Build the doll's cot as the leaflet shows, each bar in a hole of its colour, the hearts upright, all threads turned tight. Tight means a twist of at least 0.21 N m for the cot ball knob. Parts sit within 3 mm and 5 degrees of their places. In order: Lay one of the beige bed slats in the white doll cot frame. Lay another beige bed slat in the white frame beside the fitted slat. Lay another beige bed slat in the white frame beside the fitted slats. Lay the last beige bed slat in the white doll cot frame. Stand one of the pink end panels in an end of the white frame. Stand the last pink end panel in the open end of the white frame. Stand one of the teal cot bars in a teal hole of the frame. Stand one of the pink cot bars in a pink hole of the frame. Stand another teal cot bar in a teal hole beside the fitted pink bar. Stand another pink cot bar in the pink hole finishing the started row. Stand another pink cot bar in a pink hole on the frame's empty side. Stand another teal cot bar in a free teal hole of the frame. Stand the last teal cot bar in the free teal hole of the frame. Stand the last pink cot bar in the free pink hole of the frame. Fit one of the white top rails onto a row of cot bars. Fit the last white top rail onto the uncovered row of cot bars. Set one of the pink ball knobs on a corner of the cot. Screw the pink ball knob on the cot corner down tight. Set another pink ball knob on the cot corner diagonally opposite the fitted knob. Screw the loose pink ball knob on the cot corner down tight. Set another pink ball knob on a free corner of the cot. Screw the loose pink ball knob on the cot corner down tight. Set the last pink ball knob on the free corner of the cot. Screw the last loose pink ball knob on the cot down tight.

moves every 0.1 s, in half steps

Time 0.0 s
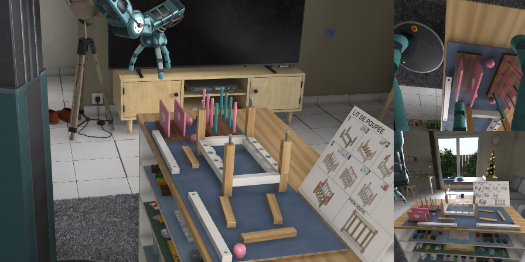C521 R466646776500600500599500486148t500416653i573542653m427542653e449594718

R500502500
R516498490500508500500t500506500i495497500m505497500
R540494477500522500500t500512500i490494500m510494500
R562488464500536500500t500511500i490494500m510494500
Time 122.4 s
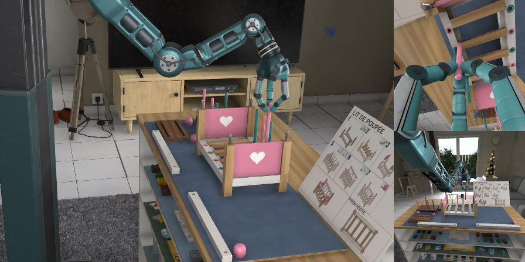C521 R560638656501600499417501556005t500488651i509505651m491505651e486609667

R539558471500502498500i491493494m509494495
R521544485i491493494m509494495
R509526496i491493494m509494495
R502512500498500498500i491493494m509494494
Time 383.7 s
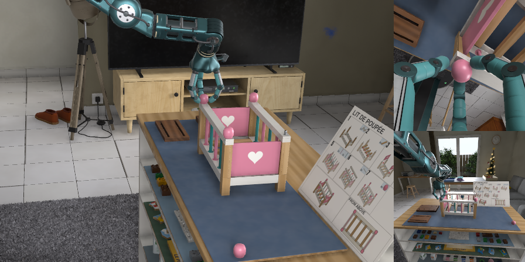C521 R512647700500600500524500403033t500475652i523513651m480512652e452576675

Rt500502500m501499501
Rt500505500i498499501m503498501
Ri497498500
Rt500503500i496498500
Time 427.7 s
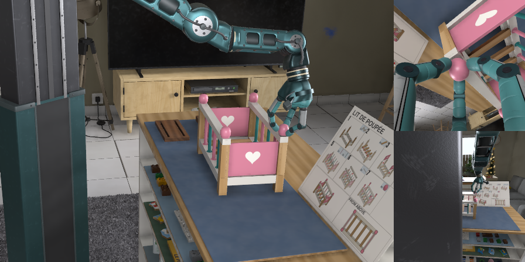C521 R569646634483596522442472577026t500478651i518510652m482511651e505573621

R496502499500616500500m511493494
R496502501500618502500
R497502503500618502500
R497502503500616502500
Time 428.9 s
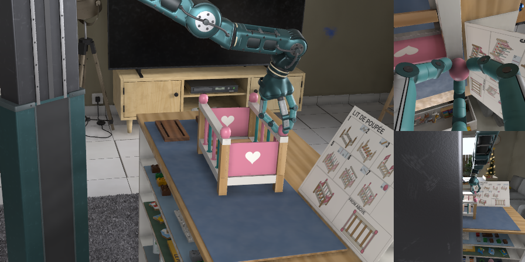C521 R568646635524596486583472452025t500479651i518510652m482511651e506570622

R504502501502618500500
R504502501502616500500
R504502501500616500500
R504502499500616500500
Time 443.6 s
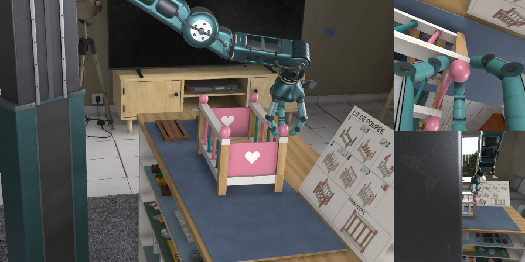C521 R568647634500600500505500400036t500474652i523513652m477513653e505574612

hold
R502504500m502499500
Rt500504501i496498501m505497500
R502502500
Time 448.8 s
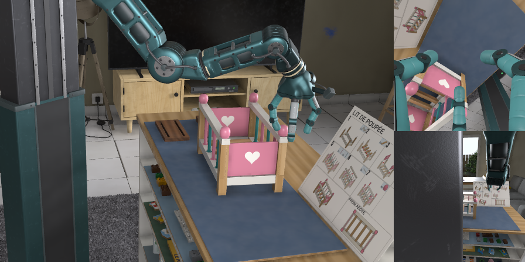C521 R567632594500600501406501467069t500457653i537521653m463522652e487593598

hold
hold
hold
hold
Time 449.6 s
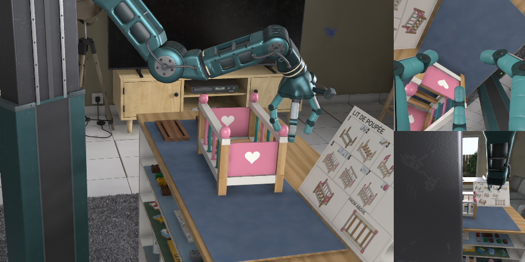C521 R567632593500600500406500467069t500457653i537521653m463522652e487593598

hold
hold
hold
hold
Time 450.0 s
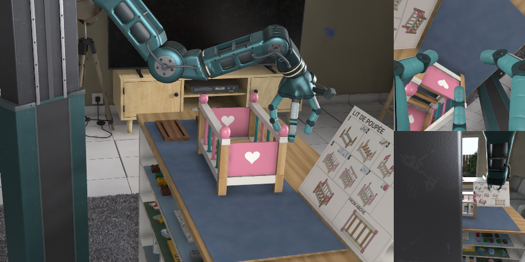C521 R567632593500600500406500467069t500457653i537521653m463522652e487593598

done
